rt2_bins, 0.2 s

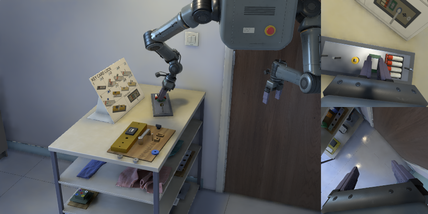R 236 -175 107, 9 7 -99, 63 -78 1, 94. L 356 474 48, -6 44 -89, 99 14 0, 20. Base. Camera -1853 307 1040, 90 7 -43, 7 -100 -1

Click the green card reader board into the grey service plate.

0 128 128 128 128 128 128 0 128 128 124 129 128 128 229 128 128 128
